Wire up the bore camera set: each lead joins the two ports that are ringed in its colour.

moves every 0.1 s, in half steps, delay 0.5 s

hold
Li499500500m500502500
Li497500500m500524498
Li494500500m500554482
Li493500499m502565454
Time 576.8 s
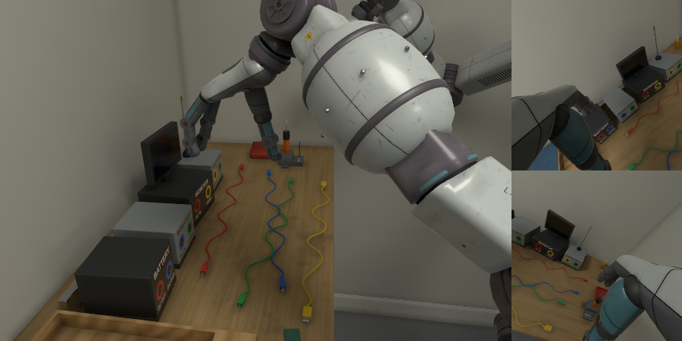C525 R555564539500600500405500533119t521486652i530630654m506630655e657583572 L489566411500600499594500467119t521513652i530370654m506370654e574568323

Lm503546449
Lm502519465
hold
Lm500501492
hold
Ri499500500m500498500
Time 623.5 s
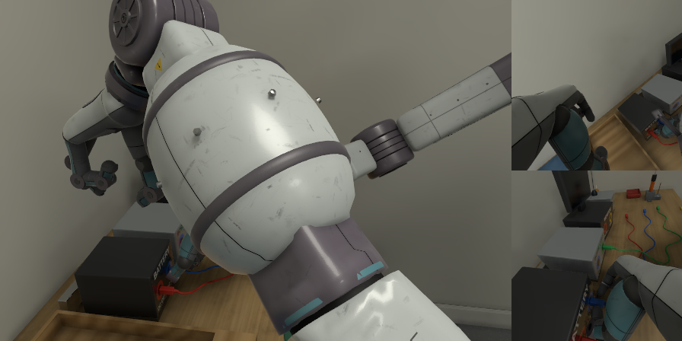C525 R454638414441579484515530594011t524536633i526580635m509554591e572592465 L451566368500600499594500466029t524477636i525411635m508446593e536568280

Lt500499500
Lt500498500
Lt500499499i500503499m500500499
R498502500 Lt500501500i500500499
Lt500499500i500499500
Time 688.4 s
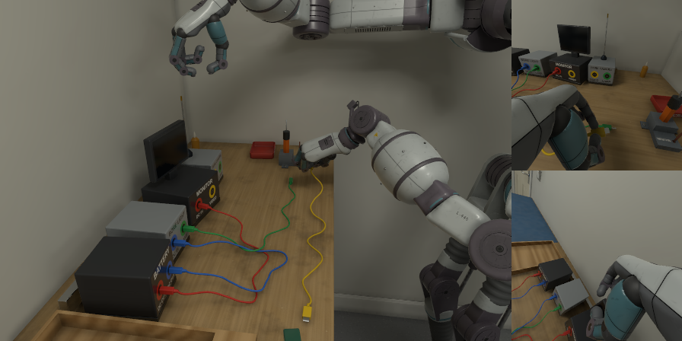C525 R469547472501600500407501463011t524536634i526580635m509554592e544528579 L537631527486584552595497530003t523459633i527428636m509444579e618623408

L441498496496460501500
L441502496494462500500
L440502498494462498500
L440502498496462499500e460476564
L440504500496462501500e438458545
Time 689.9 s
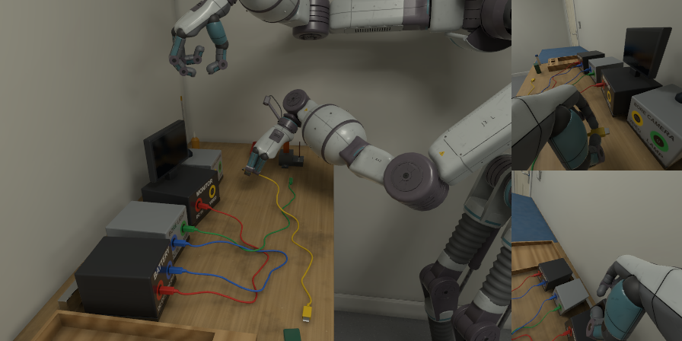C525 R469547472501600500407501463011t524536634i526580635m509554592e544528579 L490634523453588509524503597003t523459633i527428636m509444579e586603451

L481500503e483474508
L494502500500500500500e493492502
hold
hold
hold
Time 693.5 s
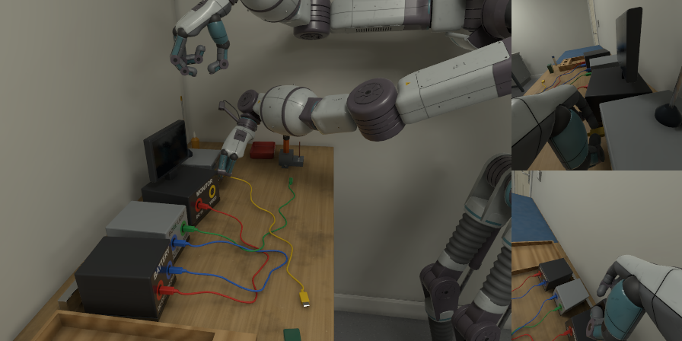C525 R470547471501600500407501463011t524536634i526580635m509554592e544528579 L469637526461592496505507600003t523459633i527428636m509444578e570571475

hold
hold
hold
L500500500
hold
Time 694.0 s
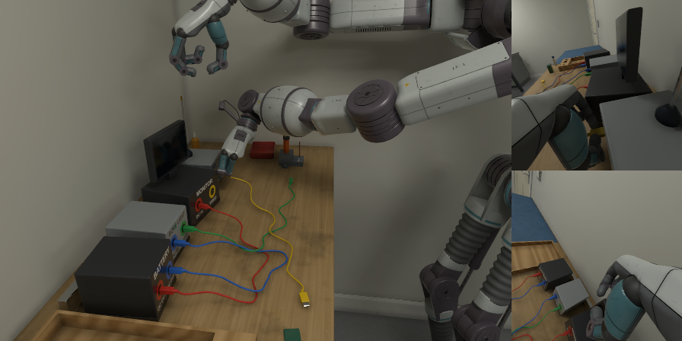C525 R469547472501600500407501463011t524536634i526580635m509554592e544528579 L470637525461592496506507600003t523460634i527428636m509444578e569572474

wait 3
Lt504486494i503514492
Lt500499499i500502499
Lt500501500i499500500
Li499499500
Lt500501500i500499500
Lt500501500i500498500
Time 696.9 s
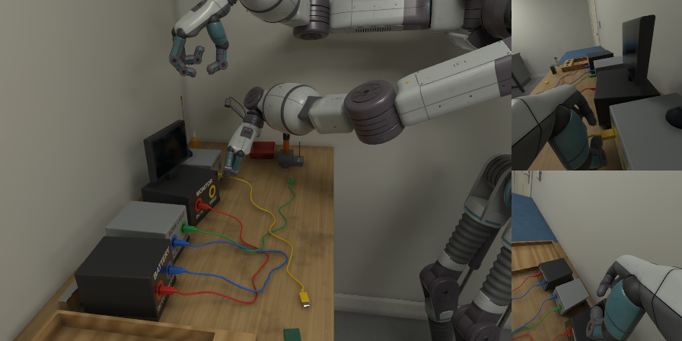C525 R469547472501600500407501463011t524536634i526580635m509554592e544528579 L475634524461592496506507600012t524464633i526419635m509446592e566570466

L541478494502512501500t500498499i500503499m500500499
L556478490503522503500t500499500i500501500m500500501
L563486488506532502500t500499500i500501500m499500500e494520393
L567494489506536502500i500499501m500500501e498516392
L567496491506538502500e500512399
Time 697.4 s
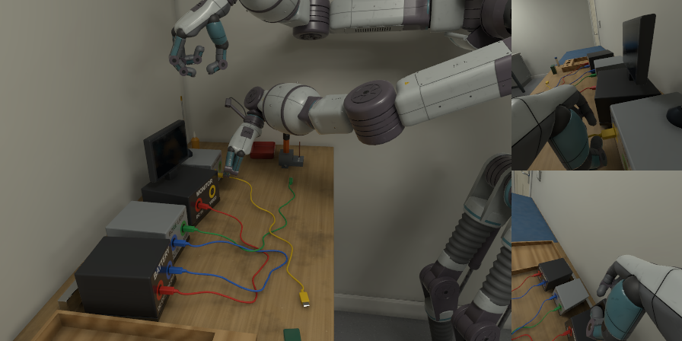C525 R469547472501600500407501463011t524536634i526580635m509554592e544528579 L478633525461592496508507599011t524464633i526419635m509446592e566570465

L566498493504538501500t500501500e505510406
L564500492506540502500t500501500e507508411
L560500493506540502500e508502415
L558500493506538500500e511498420
L553504494506538500500e512498425
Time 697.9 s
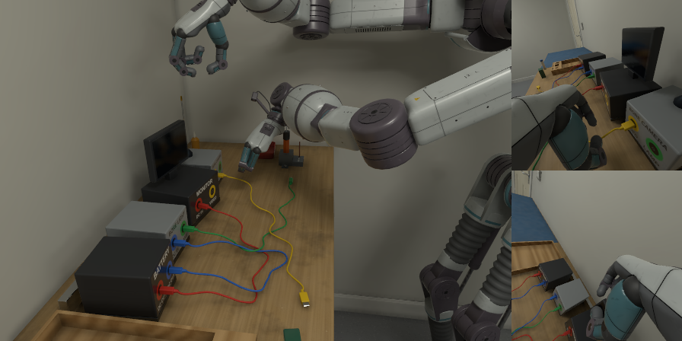C525 R469547471501600500407501463011t524536634i526580635m509554592e544528579 L492630523460591510533504594010t524463633i526420635m509446593e565575439

L547504496506538502500e512494426
L542506497506540502500e512492431
L538506498506540502500e512490433
L533508499506538502500e513488435
L529510500506538502500e514488440
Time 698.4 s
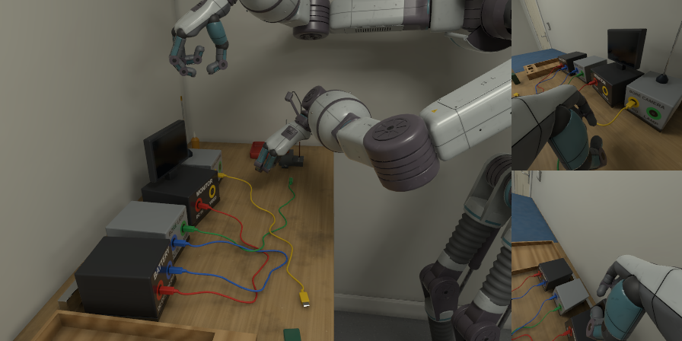C525 R469547472501600500407501463011t524536634i526580635m509554592e544528579 L508630522465589528563501578011t524464633i526420636m509446593e567575418

L523510500506538502500e516486442
L518512501506538502500e515486444
L514516504508540502500e514486448
L509516505508540502500e513484452
L507514504506538502500e511482458
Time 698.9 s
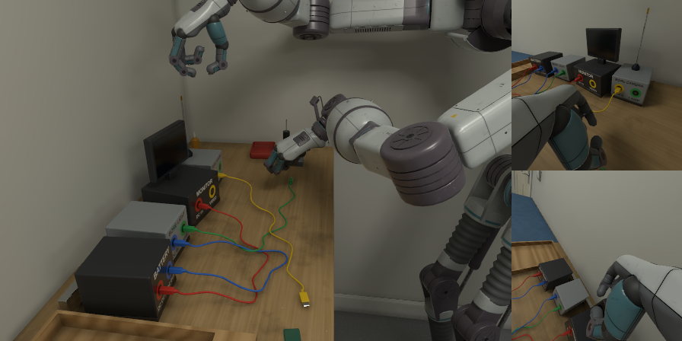C525 R469547472501600500407501463011t524536634i526580635m509554592e544528579 L518632522475587542585499552011t524464633i526420636m509446593e570573402

L507514504506538502500e510480463
L508516502506536502500e506482469
L506514502506532502500e503482474
L504512501506524500500
L501506502504516499500
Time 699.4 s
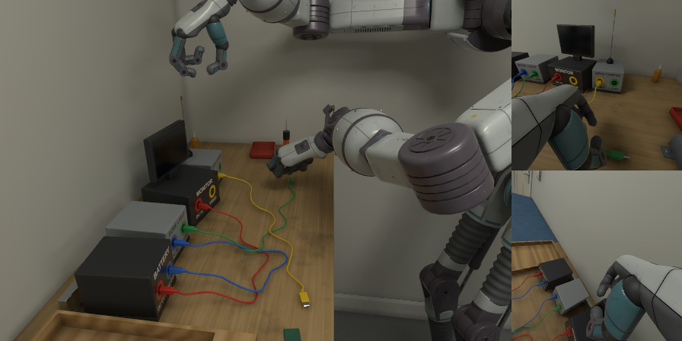C525 R469547472501600500407501463011t524536634i526580635m509554592e544528579 L522635524490585552598499520011t524464633i526420636m509446593e573569390

L499504502502510501500
hold
L500500500
hold
L499502502
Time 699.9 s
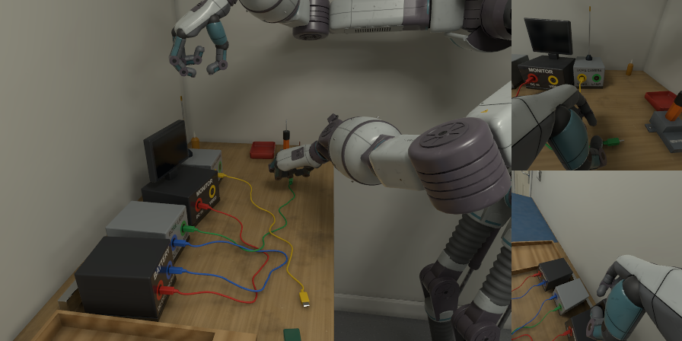C525 R469547472501600500407501463011t524536634i526580635m509554592e544528579 L525638525503583556600500495011t524464633i526420636m509446593e574565384

L501510519500498500500
L502520538501498498500
L506528547501498498500e490526545
L503528542500498500500e493524542
L503530528e500524529
L501532513e505524518
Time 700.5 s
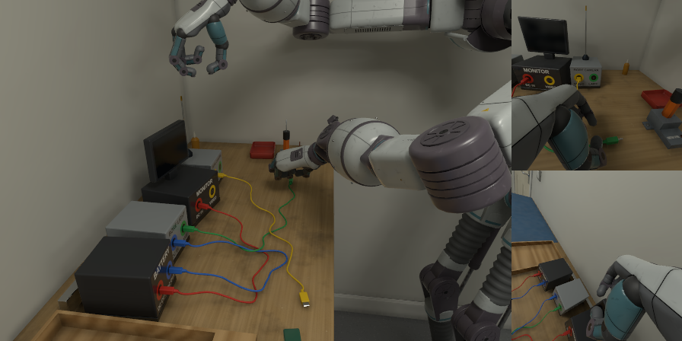C525 R469547471501600500407501463011t524536634i526580635m509554592e544528579 L525640527503582557600500495011t524464633i526420636m509446593e574566385

L501530502e506522510
L502528501e507520506
L500520500e505512503
hold
hold
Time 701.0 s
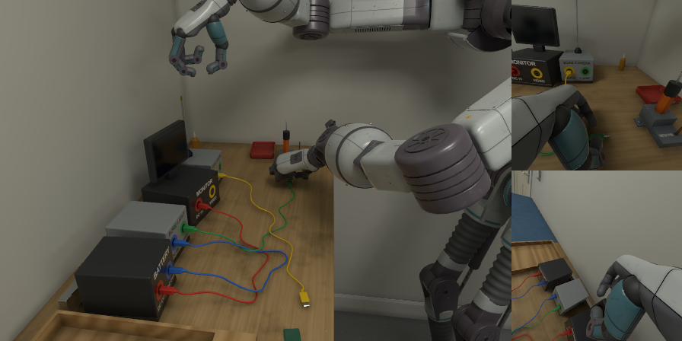C525 R469547472501600500407501463011t524536634i526580635m509554592e544528579 L525647535503582557600499495011t524464633i526420636m509446593e573572394

hold
Lt499499501i500502500
L500504500t499495501i500505500
L500502500
Li500505500
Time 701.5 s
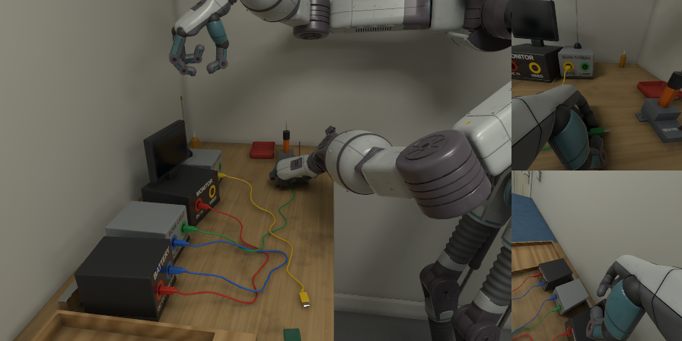C525 R469547472501600500407501463011t524536634i526580635m509554592e544528579 L526650535503582557600499495011t525464633i526420635m509446593e574574395

Li501505500
L496502499t499498500i501505500
Lt499497500i501505500
L498500499t499501500i500501500
Lt500492496i501507496m500500498
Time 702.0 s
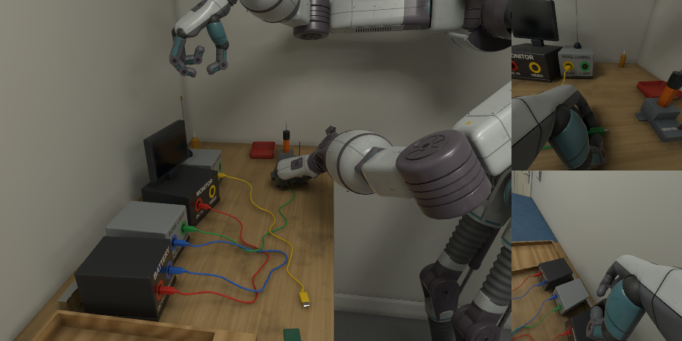C525 R469547472501600500407501463011t524536634i526580635m509554592e544528579 L526650535503582557600499495004t525460633i527426635m509446593e574574395

L498502499t501483491i503515490m500501496
Lt502482491i504516490
Lt501485494i503514493m500500496
L500502500t501489496i502510495m500500496
Lm500500496
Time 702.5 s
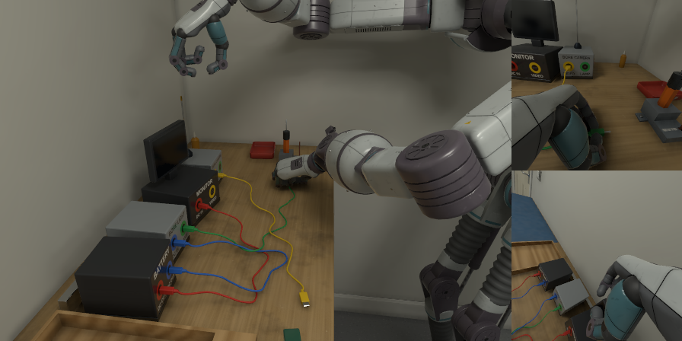C525 R469547472501600500407501463011t524536634i526580635m509554592e544528579 L526650535503582557600499495000t525458632i527430635m509446592e574574395

Lt501489495i501512493m500500496
Lt501486494i502514492m500500496
L500504500t502484492i503516490m500500496
Lt502482491i503518489m500500497
Lt503479489i505520487m500499497
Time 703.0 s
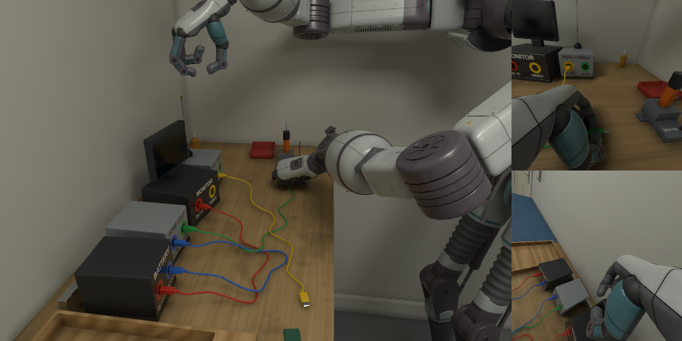C525 R469547472501600500407501463011t524536634i526580635m509554592e544528579 L525650535503582557600499495000t525457633i528430636m509446586e574574395

Lt503477487i505522485
Lm500498498
L500498500m500499499
L500484500500498500500
L498470501500494500500t503479489i505521486
L496464499501486498500t503483491i504518489m500499499
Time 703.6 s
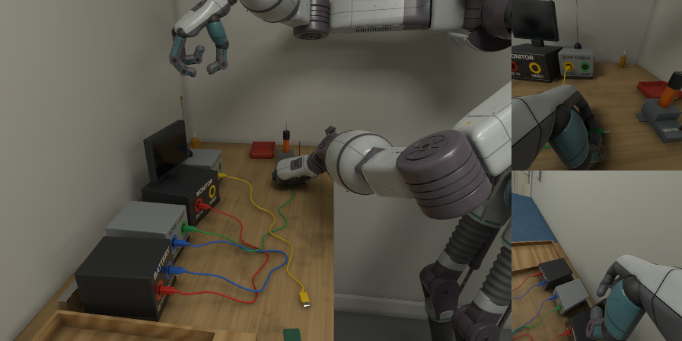C525 R469547472501600500407501463011t524536634i526580635m509554592e544528579 L525650535503582557600499495000t525457633i527430636m509445579e574574395

L496466499503476497500t502487493i503514491m500499498e500506506
L496470499503468497500t501490496i502511494e503516513
L494472500503464497500t502488494i503513492m500501500e504522522
L491472502503462495500t502485493i503515491m500501501e505526528
L491474502502462494500t502483491i503518489e501524534
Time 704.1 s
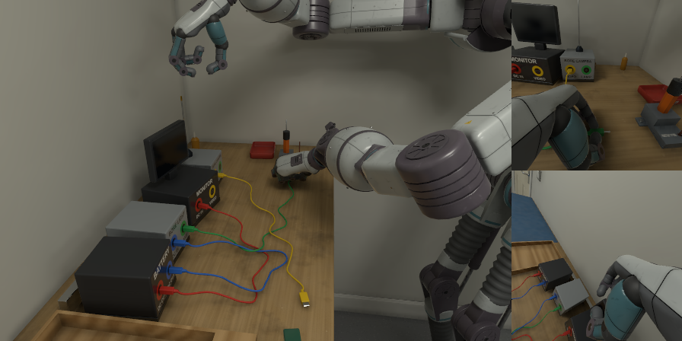C525 R469547472501600500407501463011t524536634i526580635m509554592e544528579 L525645535501582557600499500000t525457633i527430636m509444578e574574394

L491478502501462496500t502481490i502519487m500500501e500524539
L489480501503462497500t503479488i502521485e499524543
L484482504503462497500t504477487i503522484e498522547
L481488503502460494500e496522553
L476490506502460494500e495520557
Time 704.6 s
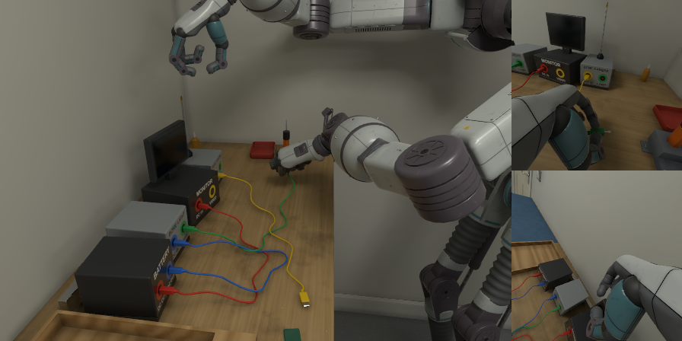C525 R469547472501600500407501463011t524536634i526580635m509554592e544527579 L522637535486581557595494531000t525457633i531431636m509444577e575579399

L469492506501462496500e496520559
L467496508501462496500e497518564
L462500509503462497500e497516565
L458502509503460497500e496512569
L454508508501460496500t505479489i504521486
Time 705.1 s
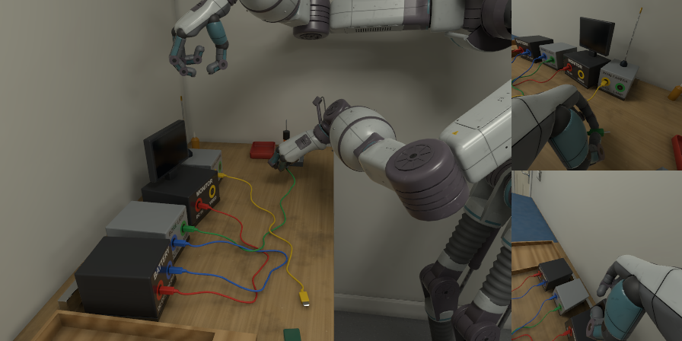C525 R469547472501600500407501463011t524536634i526580635m509554592e544528579 L516633535469580551577489563000t524457633i528430636m509444578e574584411

L449510511501462496500t505478488i504521485
L445514512503462497500t505477487i505522484
L443514512503462497500e497498582
L441514511503462497500e494488583
L443514512503464497500e489474580
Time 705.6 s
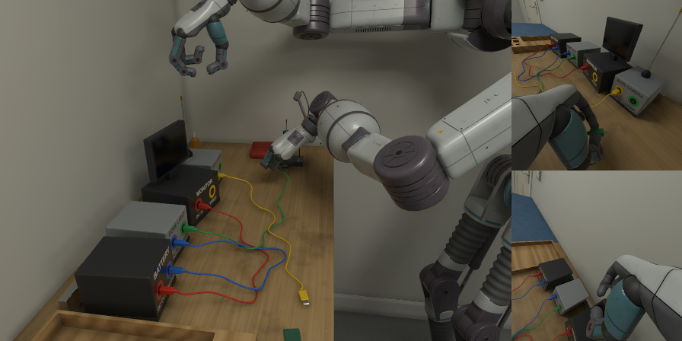C525 R469547472501600500407501463011t524536634i526580635m509554592e544528579 L506633536457580542553485583000t524457633i528431636m509444578e573588427

L447514511501468496500e484464574
L450510509501474496500e486466569
L456508509501478498500e495476563
L461506508502486499500e499482549
L467504508500494500500
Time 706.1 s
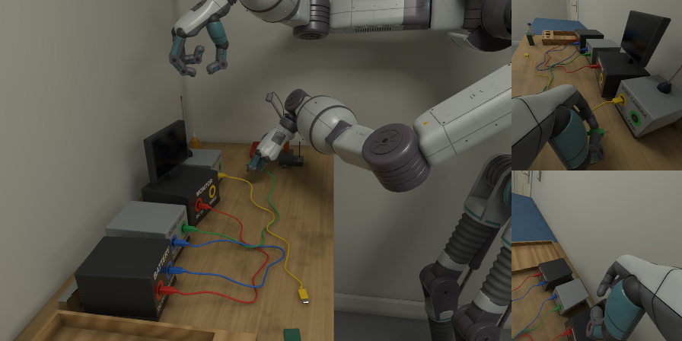C525 R469547472501600500407501463011t524536634i526580635m509554592e544527579 L491637538449581528523481596000t524457633i527430636m509444578e573587448

L481502503500498500500
hold
Lt505481490i504519487
Lt505484493i504516490m500499498
L498500499t504488495i502512493
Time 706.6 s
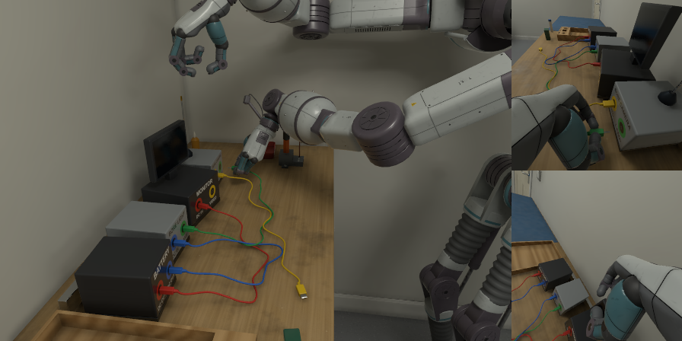C525 R469547472501600500407501463011t524536634i526580635m509554592e544527579 L479639540447582520506480598000t524457633i527430636m509444578e571580462

L490496499499500502500t503490495i502511493m500500499
L482492497501498502500m500501501
L482494499501498502500
L485498500
L489500503
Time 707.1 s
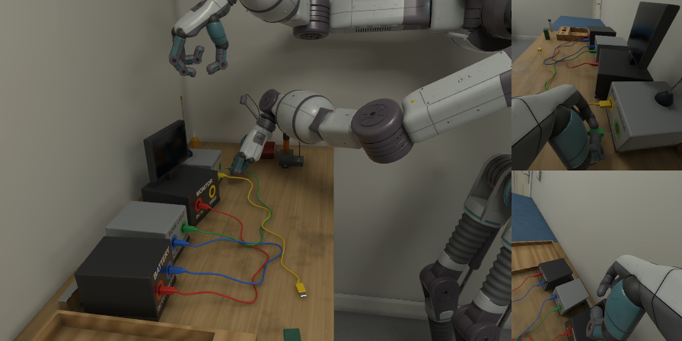C525 R469547472501600500407501463011t524536634i526580635m509554592e544528579 L479639540446582520506480598000t525457633i527431636m509443577e571580463

L489498503
L491500502
hold
Lt503487494i503512492m500500501
Lt503484493i503515491
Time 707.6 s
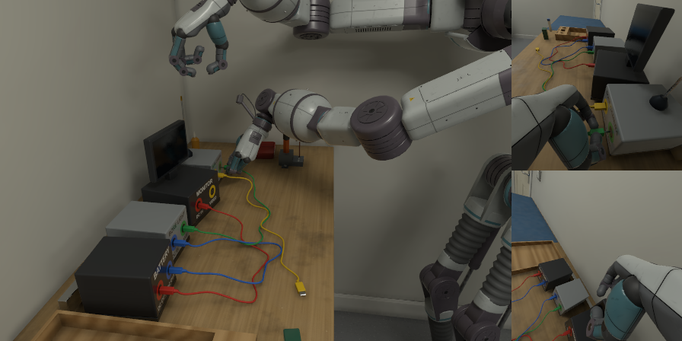C525 R469547472501600500407501463011t524536634i526580635m509554592e544528579 L475638540445581520505479598000t525458633i527431635m509444577e570578465

Lt503482491i503517489
Lt503481491i502519488
Lt503479489i502521486
Lt503481490i502519487
Lt503484493i503516490m500500499
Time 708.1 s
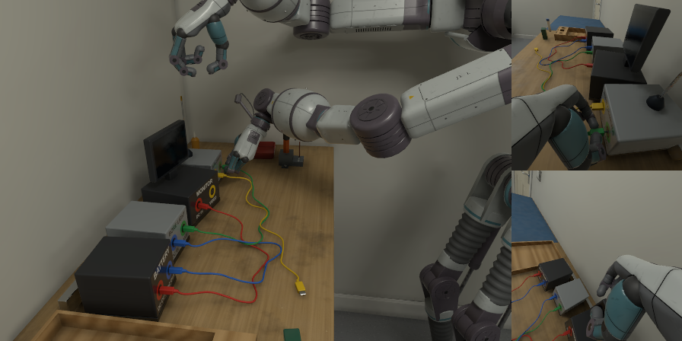C525 R469547472501600500407501463011t524536634i526580635m509554592e544528579 L474638540445581520505479598000t526457633i529431635m509444578e570578466

Lt503488495i502512492
L498500501t503490495i502511493
L489502501
L481502503t502488495i502512493m500500501
L479502503t503486494i503514492
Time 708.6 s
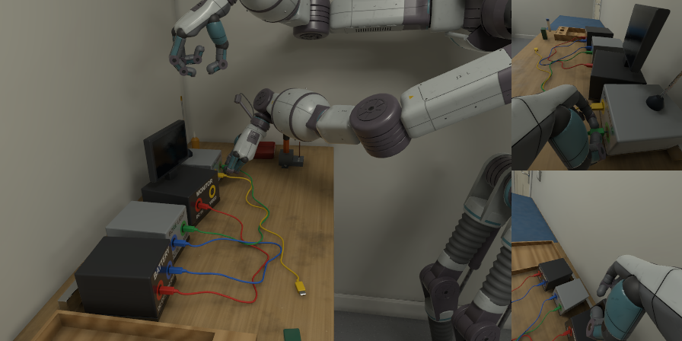C525 R469547472501600500407501463011t524536634i526580635m509554592e544528579 L474638540445581520505479598000t525457633i527431636m509444578e570578466

Lt503483492i503516490
Lt504481491i503518488
Lt504480490i502520486
Lt504478488i503522484
L498502499t506477488
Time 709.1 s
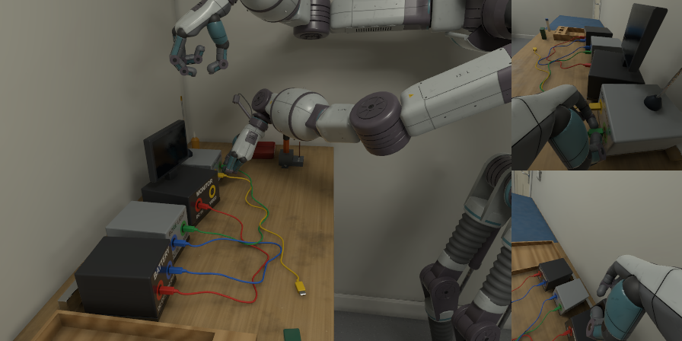C525 R469547472501600500407501463011t524536634i526580635m509554592e544527579 L472638541445581520505479598000t525457633i528431635m509444578e570577468

hold
hold
hold
hold
L500500500
hold
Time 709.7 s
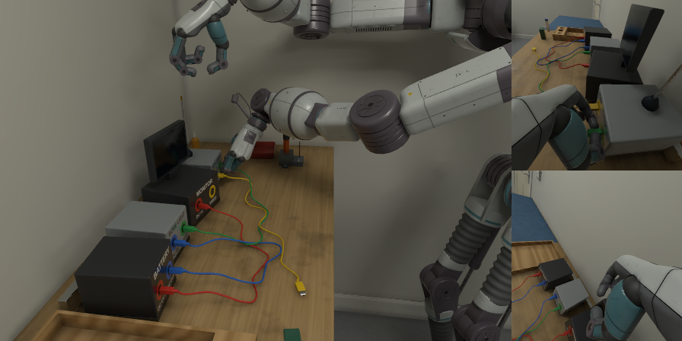C525 R469547472501600500407501463011t524536634i526580635m509554592e544528579 L471637541445581520505479598000t524457633i528430636m509444578e570577468

hold
hold
L500500500
hold
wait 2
Lt504484492i503516490
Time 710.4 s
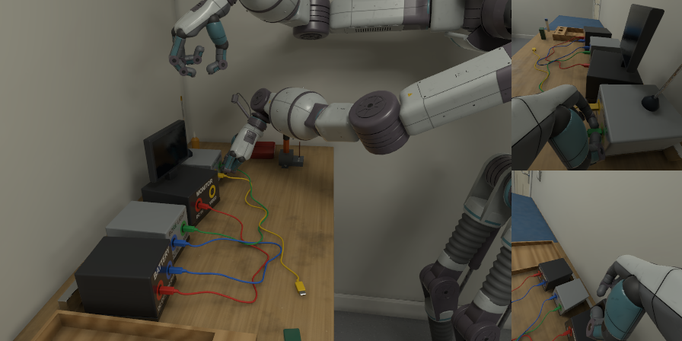C525 R469547472501600500407501463011t524536634i526580635m509554592e544528579 L471637541445581520505479598000t524457633i528430636m509444578e570577468

Lt501495498i500505497
Lt500501500i501500500
Li501499500
Lt500501500
Lt500501500i500499500
Lt500504500i499497500
Lt501505500i499493499m500501505
Lt500503500i498492499m500501507
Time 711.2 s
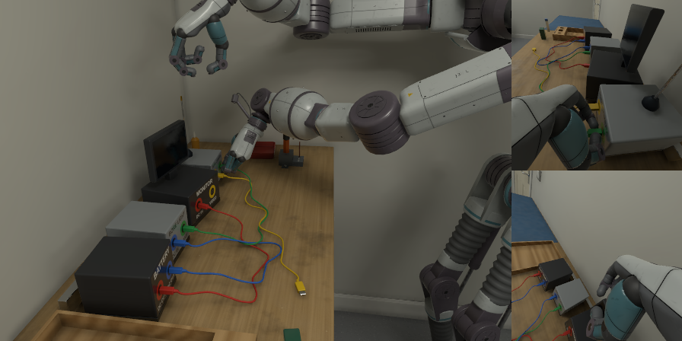C525 R469547472501600500407501463011t524536634i526580635m509554592e544528579 L471637541445581520505479598002t524459633i528429636m509444578e570577468

Lt500499500i498493499m500500507
L501504498i499494500m500500508
L503512497i499495501m500500507
L503518497
L501518496i499497502m500500502
L497510495m500500502
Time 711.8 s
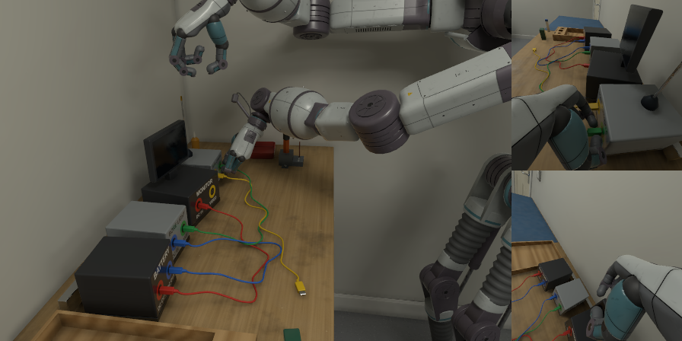C525 R469547472501600500407501463011t524536634i526580635m509554592e544528579 L471637541445581520505480598008t524463633i527423634m509445585e570576469

hold
Li499500501
Lt500498500i500501500
Lt500496500i501505500
Li501505500
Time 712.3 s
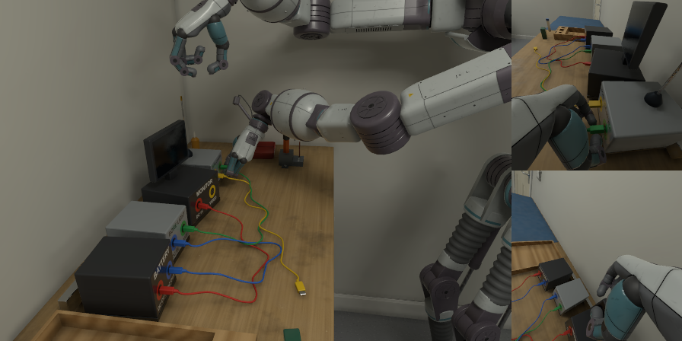C525 R469547472501600500407501463011t524536634i526580635m509554592e544528579 L472639542445581519505480598008t524461633i526420635m509446592e571577469

Lt500497500i501505500
Lt500501500i501505500
Lt500503500i501505500
Lt500501500i500501500
Lt501490496i501509495m500500499
Lt502480491i503517490m500500496
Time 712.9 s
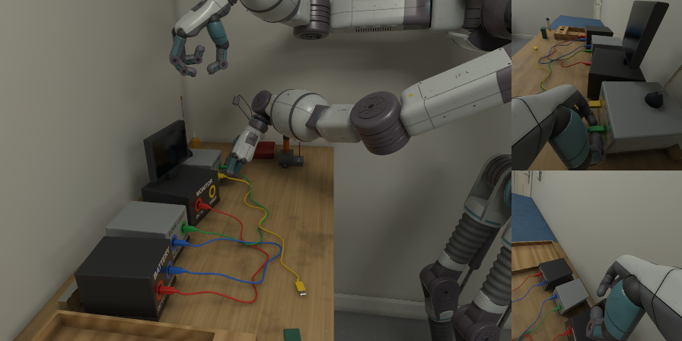C525 R469547472501600500407501463011t524536634i526580635m509554592e544528579 L472639541445581520505480598001t524457633i527426636m509446592e571577469

Lt503476487i505522486
Lm500500496
L495500497t503476487i503521487m500500496
L493500496t504478489i504519489m500500496
L490500499t504476487i504521487m500500496
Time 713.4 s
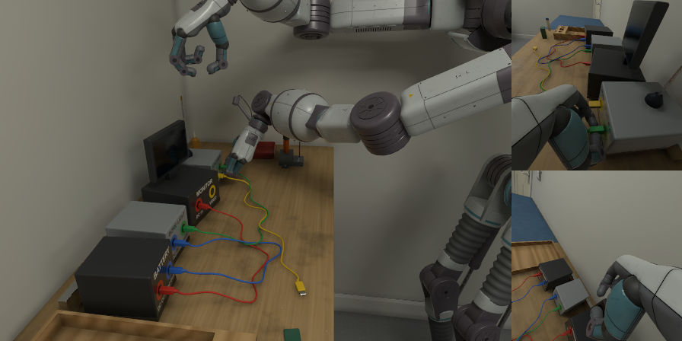C525 R469547472501600500407501463011t524536634i526580635m509554592e544528579 L472639541445581520505480598000t524457633i527430635m509446591e571578469

L485500500m500500496
L477500502m500500496
L470502502
L473502501m500499497
hold
